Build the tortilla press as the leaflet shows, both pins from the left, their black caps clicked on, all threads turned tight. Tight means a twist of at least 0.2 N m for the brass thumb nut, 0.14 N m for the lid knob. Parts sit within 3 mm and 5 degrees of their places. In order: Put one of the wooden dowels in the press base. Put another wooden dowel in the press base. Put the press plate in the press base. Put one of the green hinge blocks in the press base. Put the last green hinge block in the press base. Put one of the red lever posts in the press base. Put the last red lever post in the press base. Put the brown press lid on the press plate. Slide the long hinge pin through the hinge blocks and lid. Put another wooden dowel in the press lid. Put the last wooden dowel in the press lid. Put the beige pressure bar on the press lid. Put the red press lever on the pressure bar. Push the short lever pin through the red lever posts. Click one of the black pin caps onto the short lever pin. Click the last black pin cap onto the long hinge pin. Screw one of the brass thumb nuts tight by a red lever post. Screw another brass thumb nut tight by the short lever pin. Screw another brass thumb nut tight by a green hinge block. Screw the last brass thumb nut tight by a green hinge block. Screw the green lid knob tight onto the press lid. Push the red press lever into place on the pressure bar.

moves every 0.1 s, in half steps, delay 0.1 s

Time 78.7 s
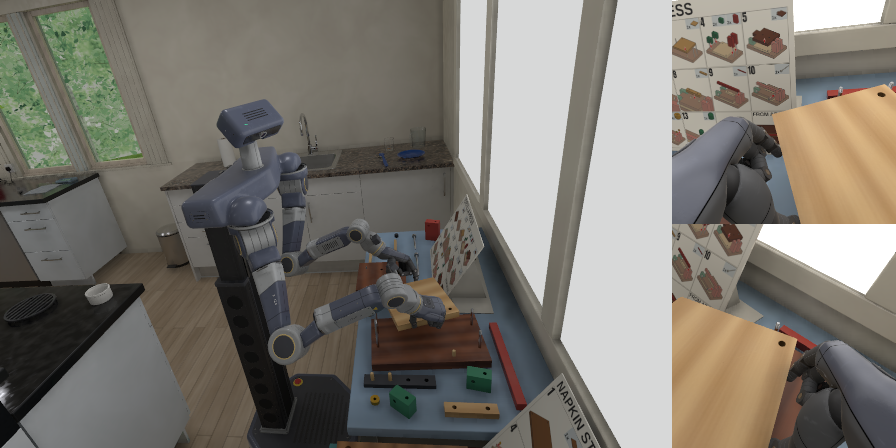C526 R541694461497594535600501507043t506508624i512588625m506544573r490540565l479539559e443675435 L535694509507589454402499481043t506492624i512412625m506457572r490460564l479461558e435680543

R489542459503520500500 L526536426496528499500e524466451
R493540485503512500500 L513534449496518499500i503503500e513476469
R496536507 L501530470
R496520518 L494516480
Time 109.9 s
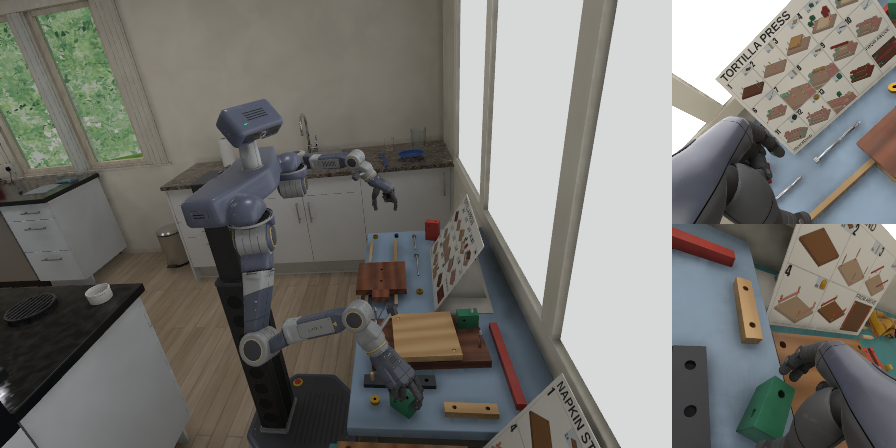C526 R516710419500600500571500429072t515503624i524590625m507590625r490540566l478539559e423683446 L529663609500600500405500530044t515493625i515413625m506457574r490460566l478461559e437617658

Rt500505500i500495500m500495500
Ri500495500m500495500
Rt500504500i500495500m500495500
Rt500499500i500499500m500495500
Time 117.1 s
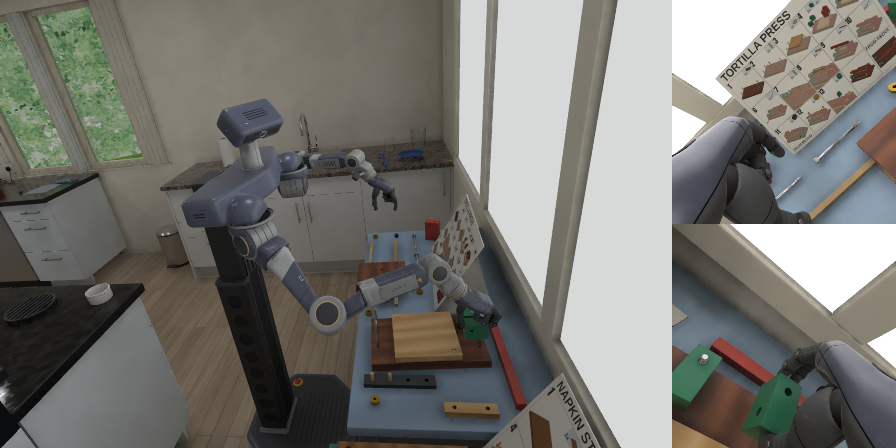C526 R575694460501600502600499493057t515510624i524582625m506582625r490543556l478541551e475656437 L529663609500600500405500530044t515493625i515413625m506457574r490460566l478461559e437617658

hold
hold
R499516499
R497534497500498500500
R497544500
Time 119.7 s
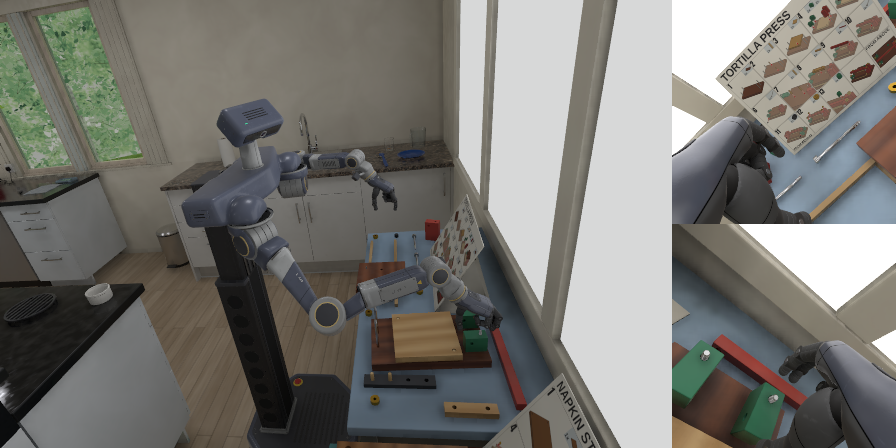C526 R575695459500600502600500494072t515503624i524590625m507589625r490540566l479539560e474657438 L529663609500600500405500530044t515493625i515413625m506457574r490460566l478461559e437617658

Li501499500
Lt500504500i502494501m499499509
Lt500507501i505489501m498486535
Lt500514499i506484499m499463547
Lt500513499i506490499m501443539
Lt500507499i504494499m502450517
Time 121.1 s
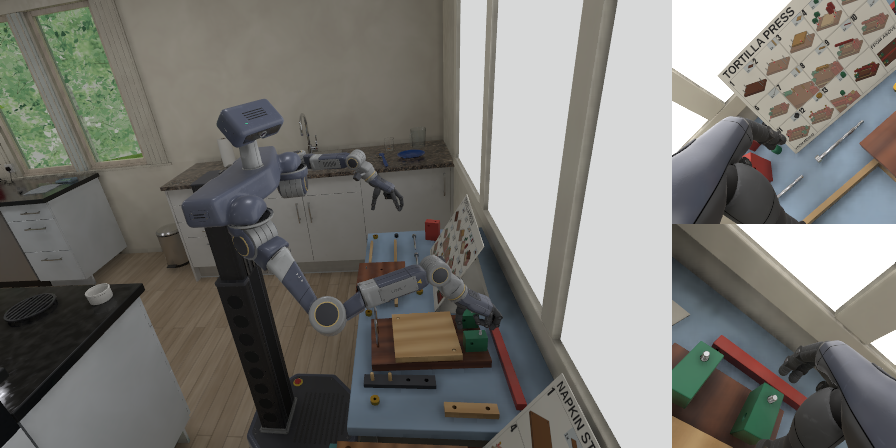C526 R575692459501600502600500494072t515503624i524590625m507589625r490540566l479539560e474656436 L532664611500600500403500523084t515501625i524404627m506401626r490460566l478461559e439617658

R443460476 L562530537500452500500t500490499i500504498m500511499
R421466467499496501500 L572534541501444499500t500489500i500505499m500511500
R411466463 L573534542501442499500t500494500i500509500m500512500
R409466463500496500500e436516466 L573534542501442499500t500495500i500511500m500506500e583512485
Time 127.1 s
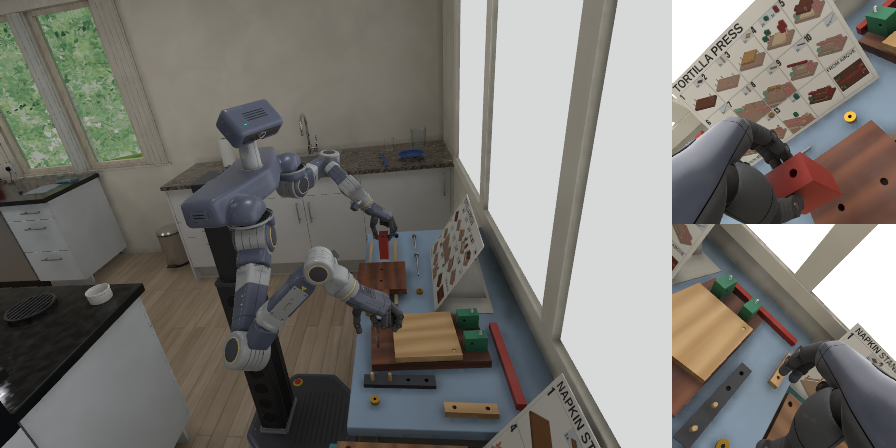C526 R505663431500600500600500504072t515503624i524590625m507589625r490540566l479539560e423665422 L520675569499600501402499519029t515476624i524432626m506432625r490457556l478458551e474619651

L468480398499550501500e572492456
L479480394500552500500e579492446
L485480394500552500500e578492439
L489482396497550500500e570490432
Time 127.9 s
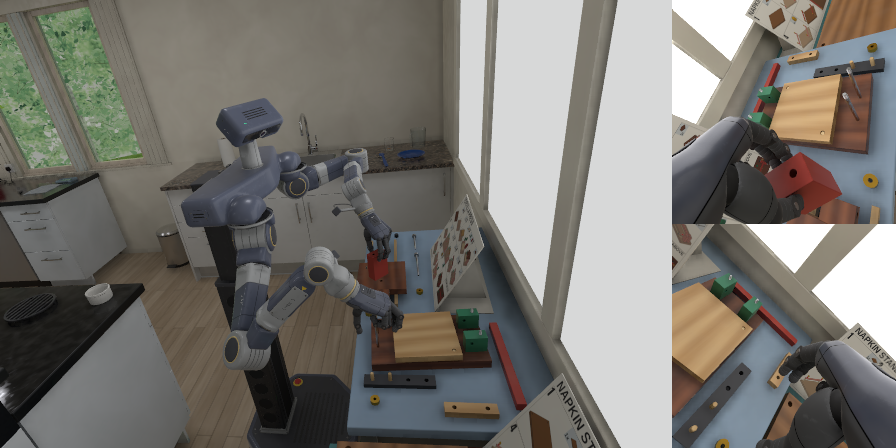C526 R505663431500600500600500504072t515503624i524590625m507589625r490540566l479539560e423664422 L512668523498600502444498583029t515476624i524432626m506432625r490457556l478458551e504614625

Re500498497 L489482396499550499500e543502411
L489480396499550499500e536508404
L488482397497550500500e532514403
L491484403497548500500e522516405
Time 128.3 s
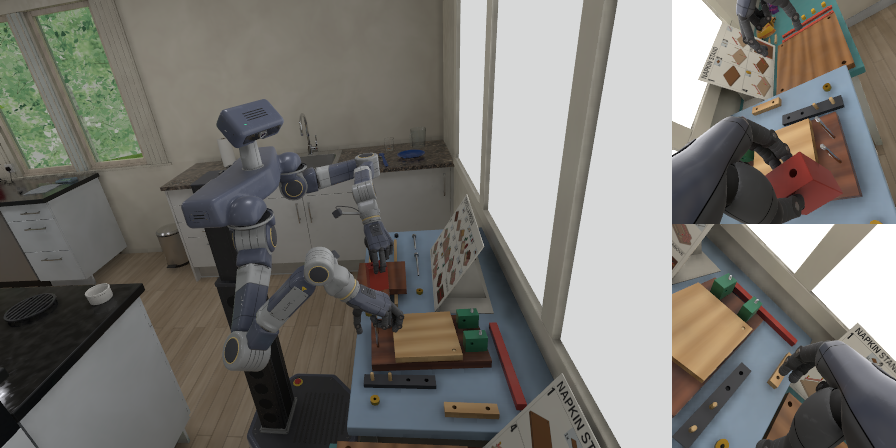C526 R505663431500600500600500504072t515503624i524590625m507589625r490540566l479539560e423664422 L510664499499600502479498598029t516476625i524432626m506432625r490457556l478458551e513614604

L492490415499544499500e513516413
L494508448499528499500
L497526480499512499500
L499522501
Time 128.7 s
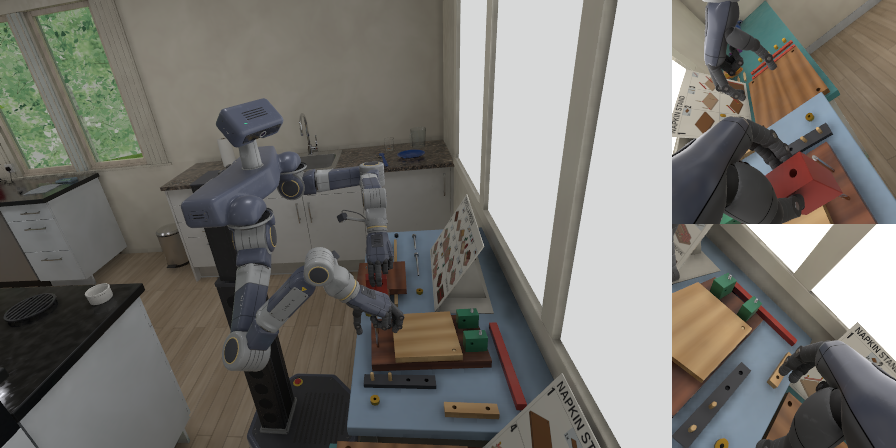C526 R505663430500600500600500504072t515503624i524590625m507589625r490540566l479539560e423664422 L509664483499600502505498600029t516476625i524432626m506432625r490457556l478458551e516617586

L497506506
hold
hold
hold
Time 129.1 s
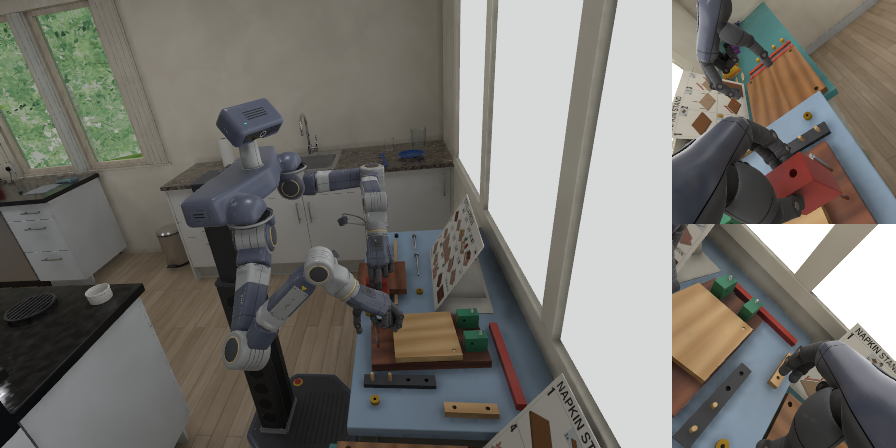C526 R505663431500600500600500504072t515503624i524590625m507589625r490540566l479539560e423664422 L509666483499600501506499600029t516476625i524432626m506432625r490457556l478458551e516620586

hold
L499498504
L499496507
hold
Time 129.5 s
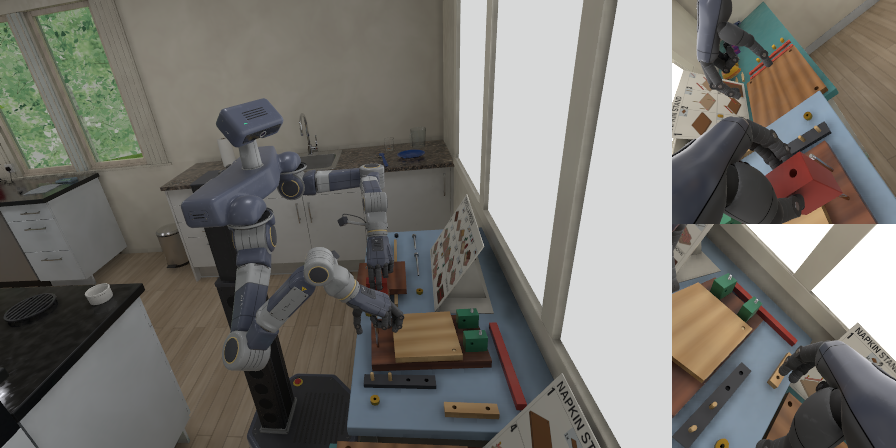C526 R505663430500600500600500504072t515503624i524590625m507589625r490540566l479539560e423664422 L509666483499600501506499600029t516476625i524432626m506432625r490457556l478458551e516620586

hold
L499498501
hold
L499500501
L499502501499504499500
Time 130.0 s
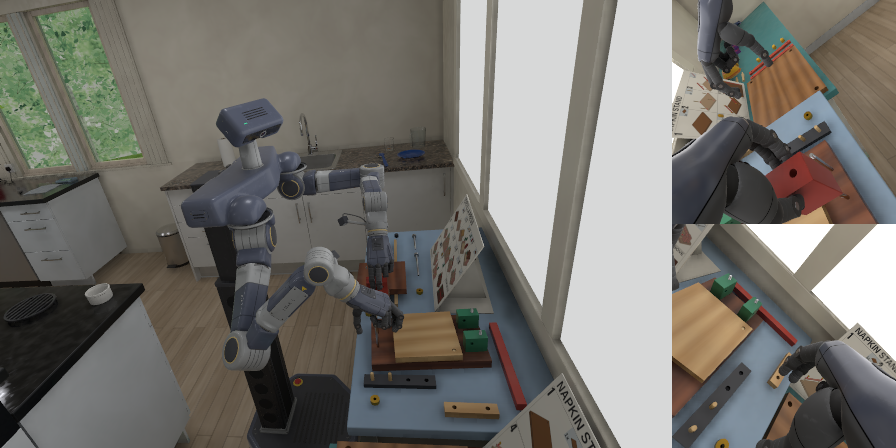C526 R505663431500600500600500504072t515503624i524590625m507589625r490540566l479539560e423664422 L509666484499600501506499600029t516476625i524432626m506432625r490457556l478458551e516620586

L499502501
L499500501t501479494
hold
hold
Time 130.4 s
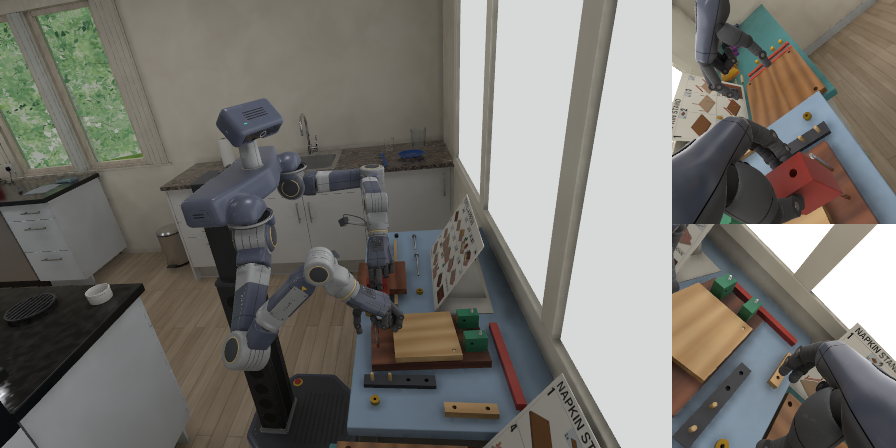C526 R505663431500600500600500504072t515503624i524590625m507589625r490540566l479539560e423664422 L509667483500600501508499600029t516476625i524432626m506432625r490457556l478458551e516620586

hold
L497500503
L497502503
L499504501
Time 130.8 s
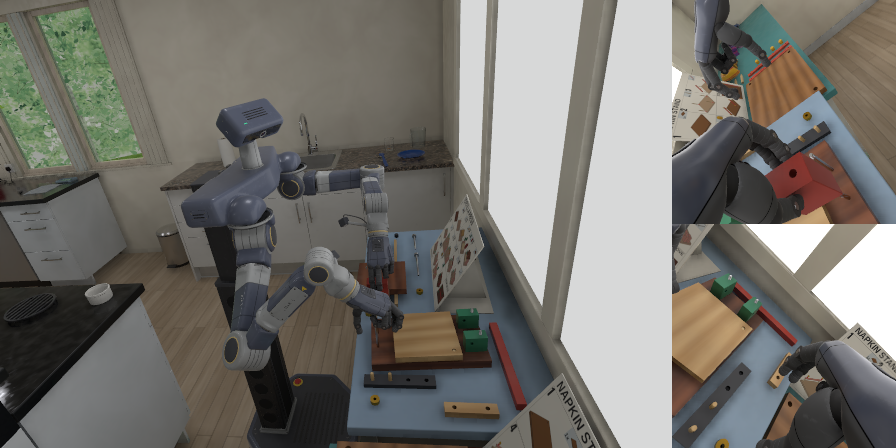C526 R505663431500600500600500504072t515503624i524590625m507589625r490540566l479539560e423664422 L509667483500600501508499600029t515476624i524432626m506432626r490457556l478458551e516620586

L499508501
L497510503
L497512503
L497514503
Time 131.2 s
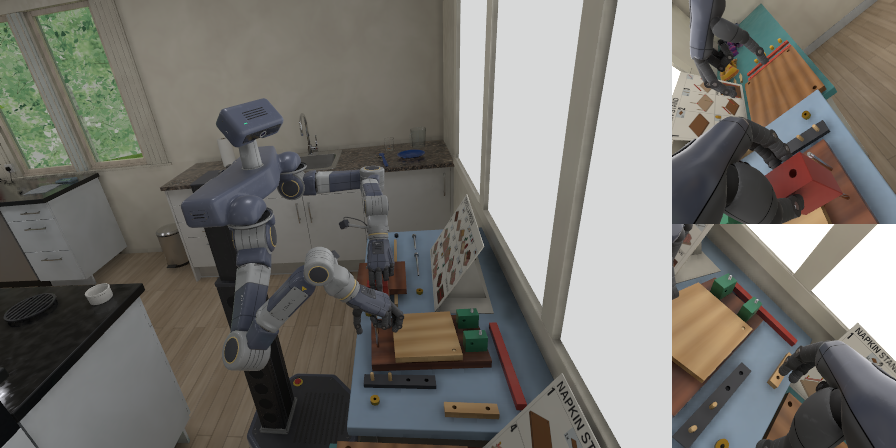C526 R505663431500600500600500504072t515503624i524590625m507589625r490540566l479539560e423664422 L509669483500600501508499600029t515476624i524432626m506432626r490457556l478458551e516622586

L499512504
L497506506
L499502501
L497500497
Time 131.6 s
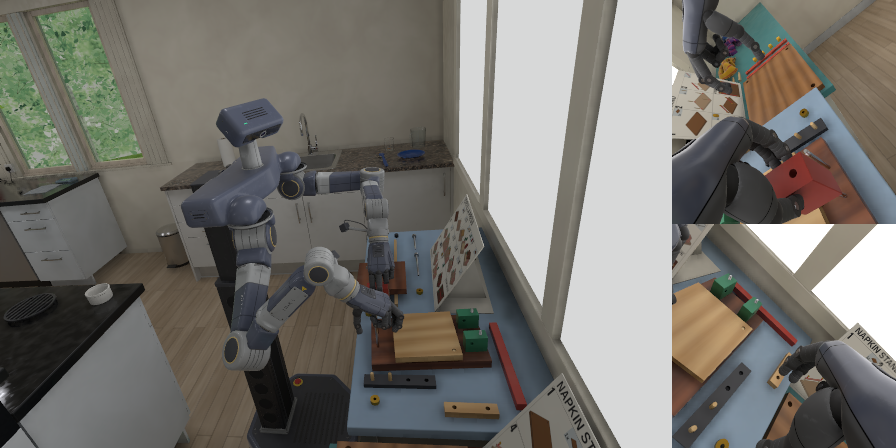C526 R505663431500600500600500504072t515503624i524590625m507589625r490540566l479539560e423664422 L509672483500600501508499600029t515476624i524432626m506432626r490457556l478458551e516623587

L496500499
L496500504
L499498504e501492501
L503498503e501492499
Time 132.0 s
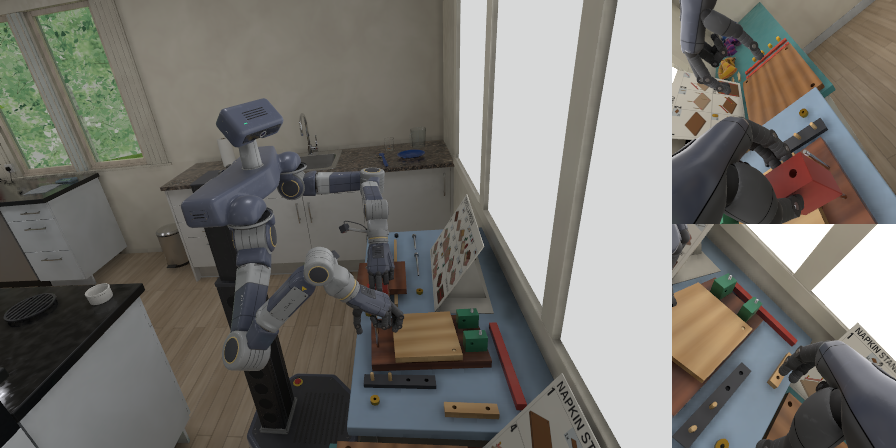C526 R505663431500600500600500504072t515503624i524590625m507589625r490540566l479539560e423664422 L509672483500600501508499600029t515476624i524432626m506432626r490457556l478458551e516623586

L501500501e500502500
L497500503
L496500504
hold
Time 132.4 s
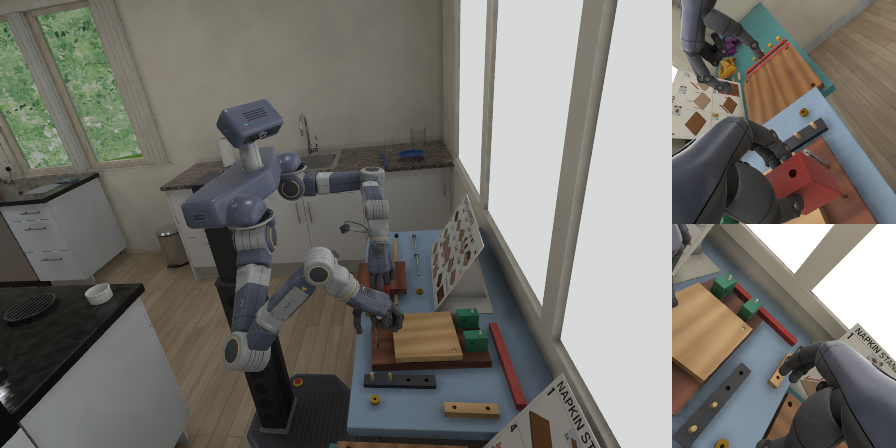C526 R505663431500600500600500504072t515503624i524590625m507589625r490540566l479539560e423664422 L509673483500600501508499600029t515476624i524432626m506432626r490457556l478458551e516623586

hold
L497522503
L497544503
L497556503
L497560503499498499500e496526499
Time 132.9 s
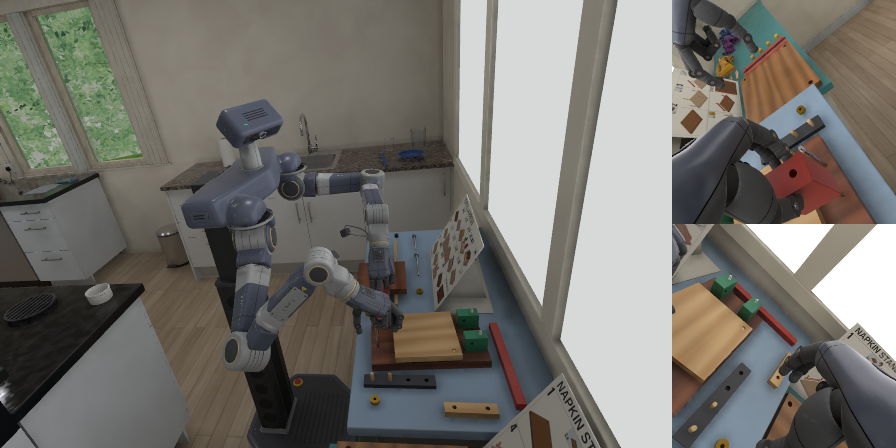C526 R505663431500600500600500504072t515503624i524590625m507589625r490540566l479539560e423664422 L509679483500600501508499600029t515476624i524432626m506432626r490457556l478458551e515628586

L497562503
L497558503
L497544503
L497528503t501484496i499509498m500507497
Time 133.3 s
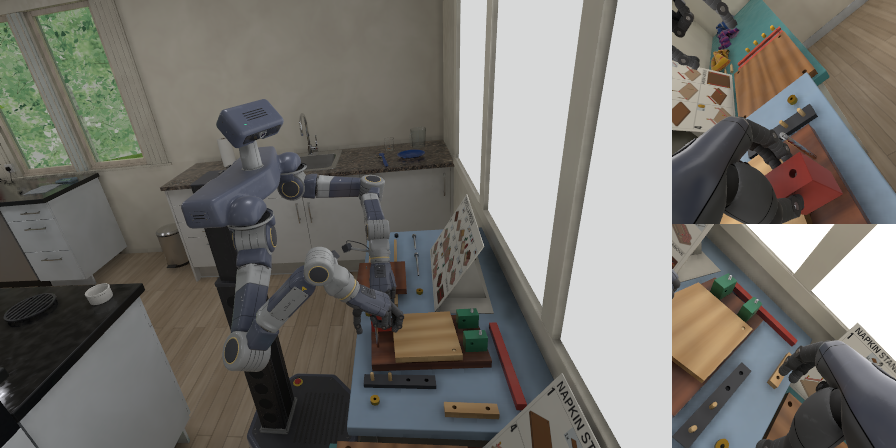C526 R505663431500600500600500504072t515503624i524590625m507589625r490540566l479539560e423664422 L509691483500600501507499600029t515476624i524432626m506432626r490457556l478458551e514633586

L497514503t500495499i500503499m500503499
Lt500501500i500499500m500499500
Lt500502500i500498500m500498500
Lt500503500i500497500m500497500
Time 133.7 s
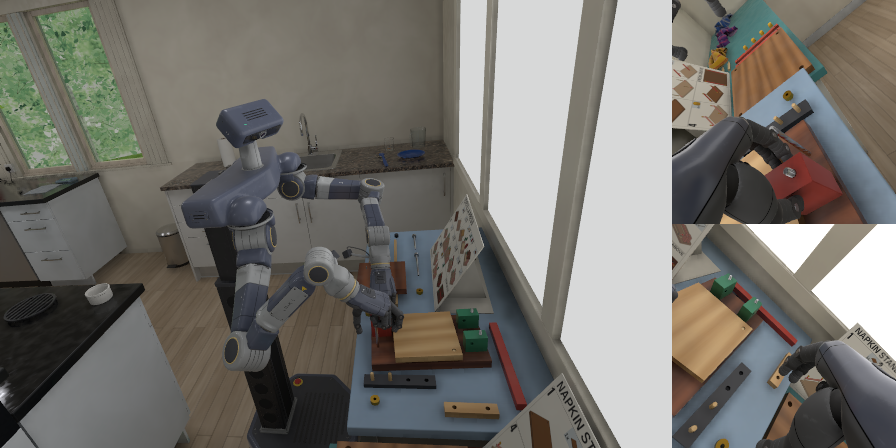C526 R505663431500600500600500504072t515503624i524590625m507589625r490540566l479539560e423664422 L509695483500600500507500600032t515478625i524431626m506431626r490457556l478458551e514635586

Lt500504500i500496500m500496500
Lt500505500i500493500m500494500r500502504l500500503
Lt500503500i500495500r500501504l500501503
Lr500502507l501502506
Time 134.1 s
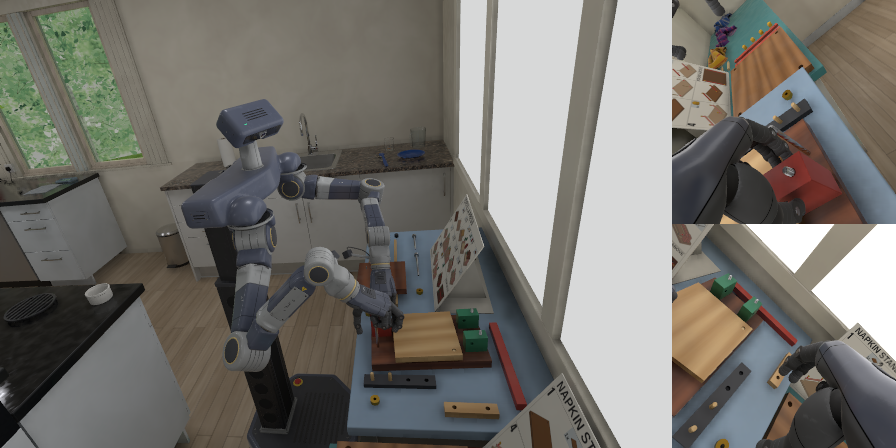C526 R505663431500600500600500504072t515503624i524590625m507589625r490540566l479539560e423664422 L509695484500600501507499600040t514481625i524427626m506427626r490457556l478458551e514635586

Lr500501504l500501504
L499494501r500500503l500500503
L499478501r500500502l500500502
L499460501r500500502e506476500
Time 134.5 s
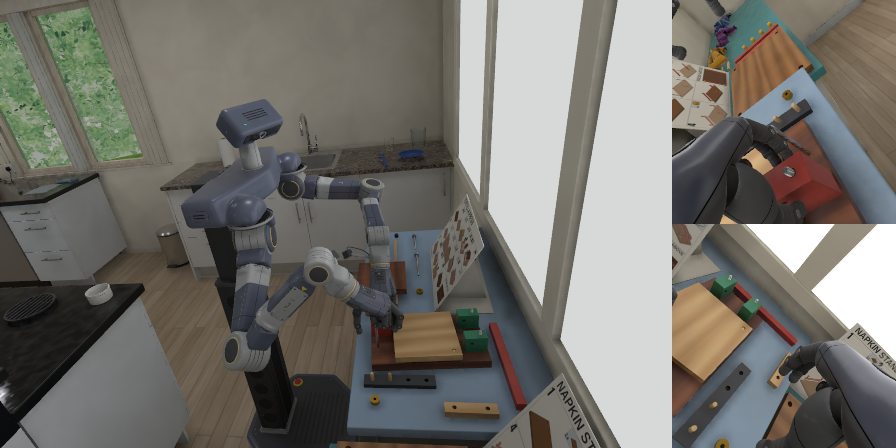C526 R505663431500600500600500504072t515503624i524590625m507589625r490540566l479539560e423664422 L509695484500600501507499600044t514483624i524424626m506424626r490459563l478460557e514634586

L499452501r500500502e507468501
L497456503r500500502l500500501
L497474503r500501501
Lr500501501
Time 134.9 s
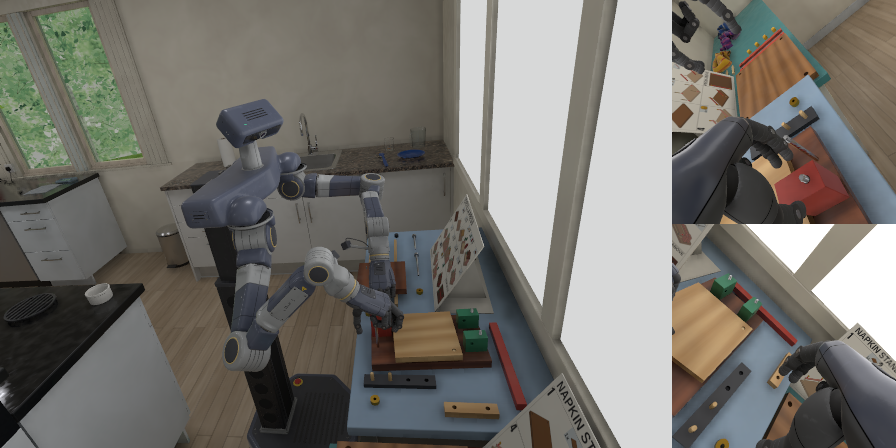C526 R505663431500600500600500504072t515503624i524590625m507589625r490540566l479539560e423664422 L509685483501600500507500600044t514483624i524424626m506424626r490459565l478460559e515629587

Ll501501501
hold
L499496504t501503500i500496500m500496500
L500480511499496499500t501512500i500488500m500488500
L501466525499492499500t500517500i500484500m500484500
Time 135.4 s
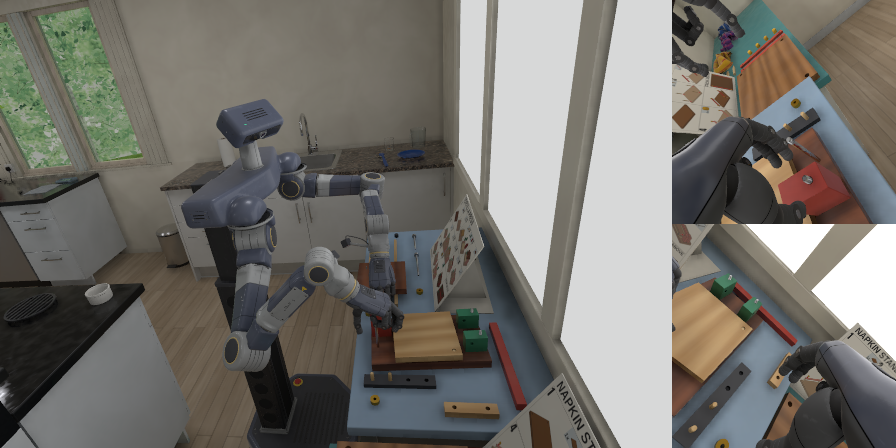C526 R505663431500600500600500504072t515503624i524590625m507589625r490540566l479539560e423664422 L509685484500600501507499600045t515483624i524423626m506423626r490460566l479461560e515629587

L507474559497482500500
L515492592494474503500e483496597
L517502607494468503500t500502500
L517504610494466503500
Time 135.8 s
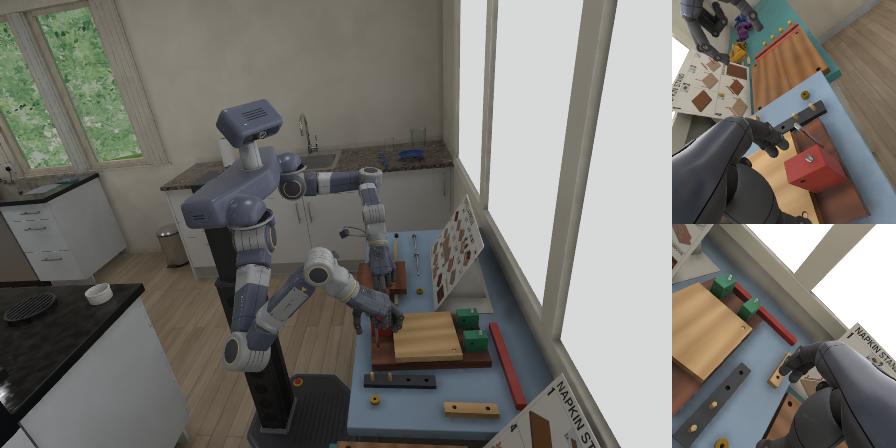C526 R505663430500600500600500504072t515503624i524590625m507589625r490540566l479539560e423664422 L512681498500600497491503600077t515500625i524407626m506407626r490460566l479461560e512627607

L515504609494468503500e447508610
L517502607494468503500e436508608
L517504607496468504500e427508599
L517504607496466504500e419506594
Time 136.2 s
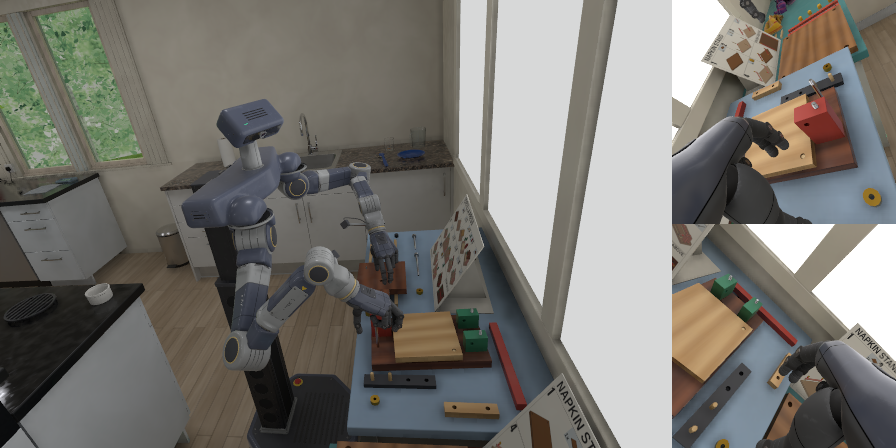C526 R505663431500600500600500504072t515503624i524590625m507589625r490540566l479539560e423664422 L515681518499600493469506595078t515500625i524407626m506407626r490460566l479461560e502629625

L517504610496466502500e409504587
L517502610496468502500e403502576
L518502608494468503500e400498565
L518504608494468503500e397500553
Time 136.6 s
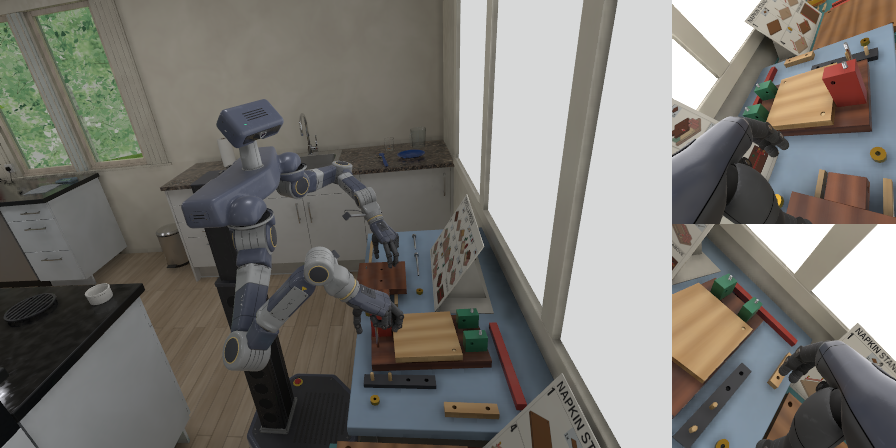C526 R505663431500600500600500504072t515503624i524590625m507589625r490540566l479539560e423664422 L520682542499599489446509584078t515500625i524407626m506407626r490460566l479461560e482630644

L517504607494466503500e398496544
L517504607494466503500
L517502607497468503500
L517504607496468504500
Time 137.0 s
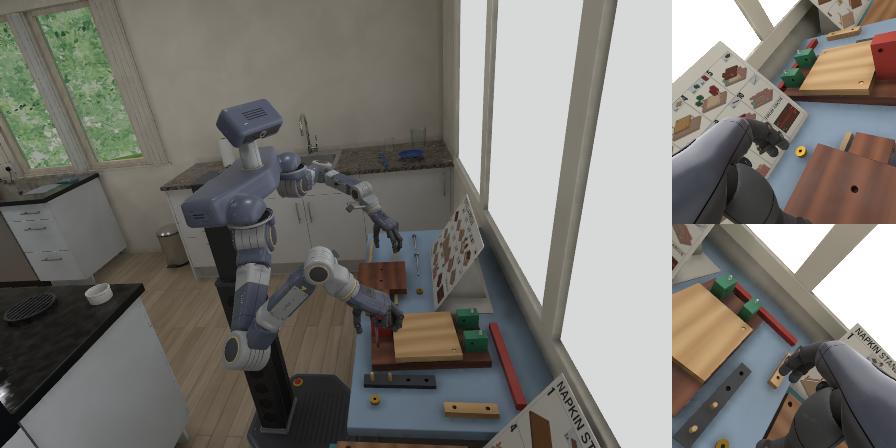C526 R505663431500600500600500504072t515503624i524590625m507589625r490540566l479539560e423664422 L524683568501599483425512565078t515500625i524407626m506407626r490460566l479461560e455630656

L518504608494466503500e422496509
L517502607494466503500e429496505
L517502607496468502500e439498500
L517502607494468503500e448502497
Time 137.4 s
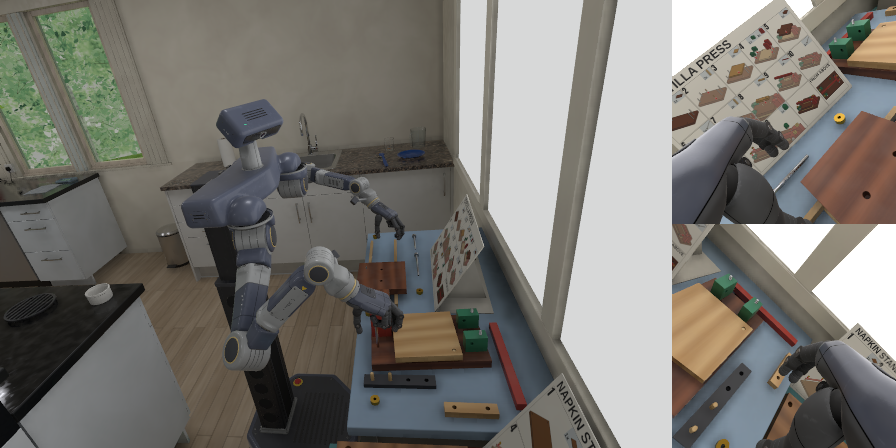C526 R505663431500600500600500504072t515503624i524590625m507589625r490540566l479539560e423664422 L528684588503598480412512546078t515500625i524407626m506407626r490460566l479461560e442629657

L517504607494466503500e457504495
L517504607494466503500e465502497
L515502606496468502500e473502496
L515502606496468502500e482502496
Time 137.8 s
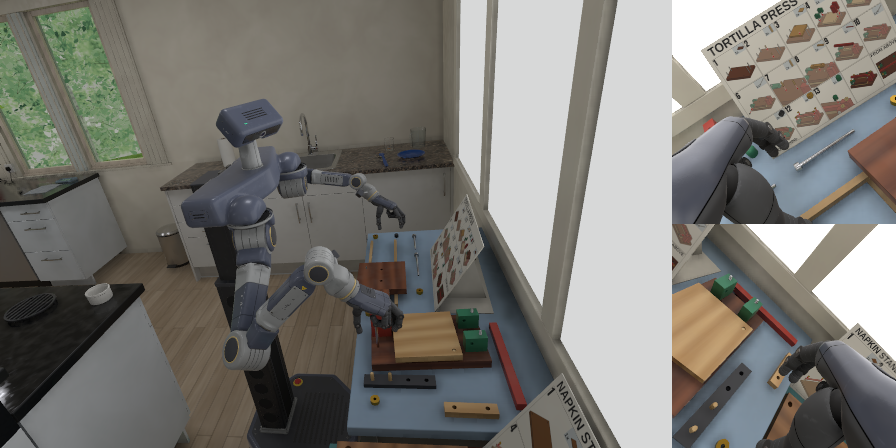C526 R505663431500600500600500504072t515503624i524590625m507589625r490540566l479539560e423664422 L533685611506597477403511522078t515500625i524407626m506407626r490460566l479461560e432630656

L515502606494466503500e489502497
L517502607494466503500e497498500
L517502607496468502500e504498501
L515502606496468502500e507500501
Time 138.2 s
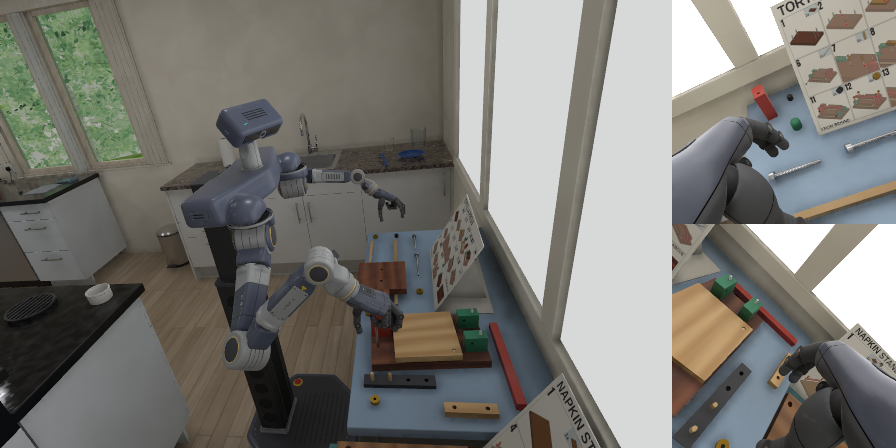C526 R505663431500600500600500504072t515503624i524590625m507589625r490540566l479539560e423664422 L537685635510596474400510497078t515500625i524407626m506407626r490460566l479461560e429630656

L517502604494466503500e514500502
L517502604494466503500e521498504
L515502606496466502500e524496504
L515502606496466502500e530498504
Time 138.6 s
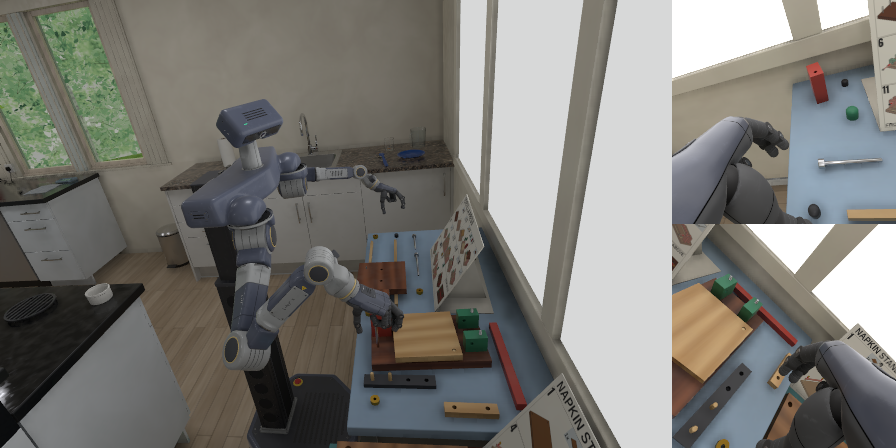C526 R505663431500600500600500504072t515503624i524590625m507589625r490540566l479539560e423664422 L542686661515595473405506469078t515500625i524407626m506407626r490460566l479461560e433630656

L514504604494466503500e537494505
L515502603494468503500e545494505
L515500603496468502500e548498502
L514502596496470502500e552498500
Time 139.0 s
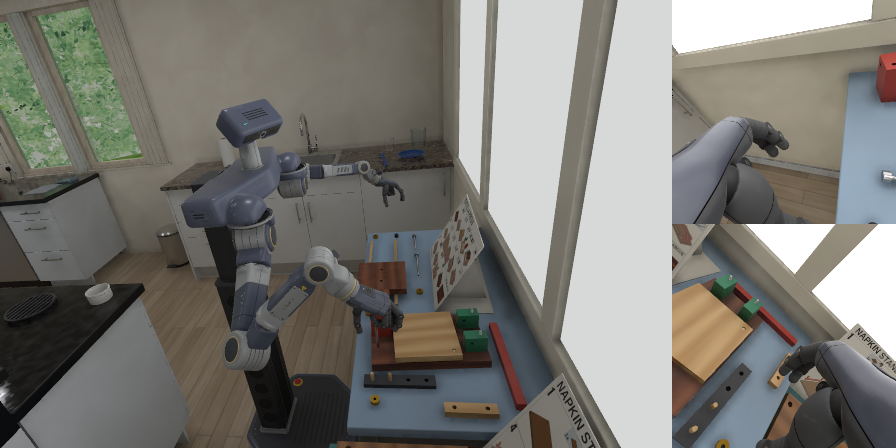C526 R505663431500600500600500504072t515503624i524590625m507589625r490540566l479539560e423664422 L546687684520594473416502447078t515500625i524407626m506407626r490460566l479461560e442630657

L510502576499474501500
L508500552499482501500
L502498527500490500500
hold
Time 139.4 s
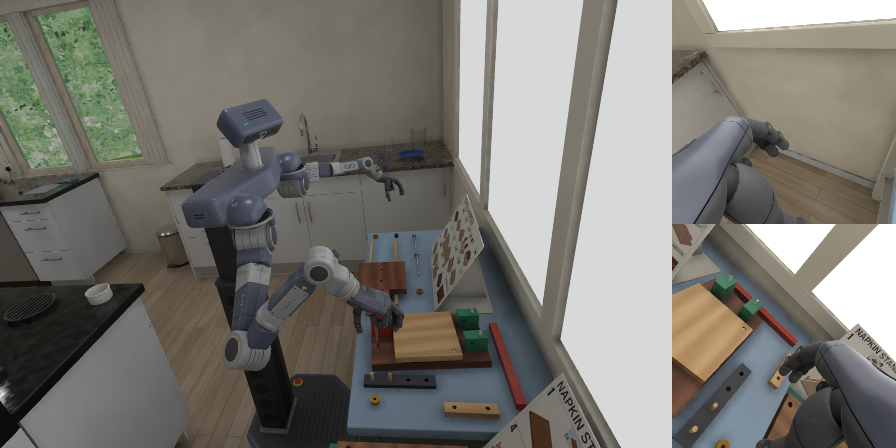C526 R505663431500600500600500504072t515503624i524590625m507589625r490540566l479539560e423664422 L549687698523594474425500434078t515500625i524407626m506407626r490460566l479461560e449629657

hold
hold
hold
hold
